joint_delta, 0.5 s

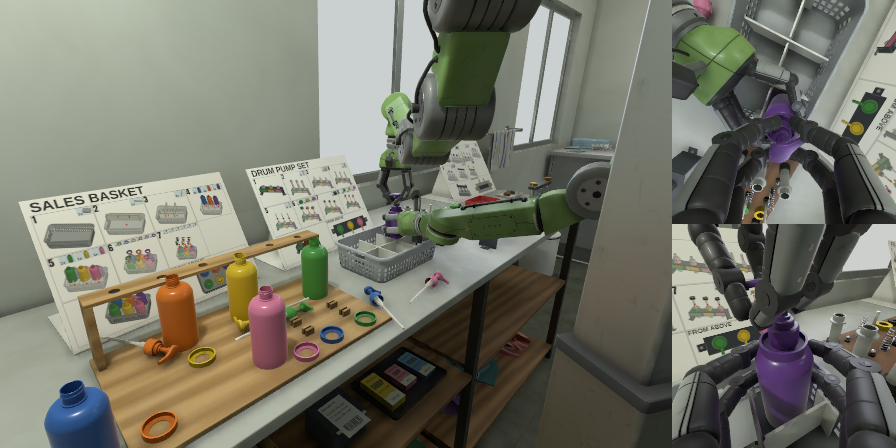R joints -40 -6 37 42 79 39 1, 613 69 938, 97 9 -24, 9 -100 -1, 47, tips 18 -31 146, 18 32 146, -18 35 146, -18 -35 146. L joints -13 29 27 52 130 136 13, 612 76 1009, 0 -1 -100, 62 78 -1, 7, tips 19 12 147, 18 -10 147, -18 -10 147, -18 12 147. Torso joints 833. Base. Camera -375 493 1276, 92 -22 -31, -23 -97 0

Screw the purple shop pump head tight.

R499502498499497501500484t499520494i501470490m501467490r501535488 L503498554421528462001493t499483495i500520493m500520493r500481493 B500500500
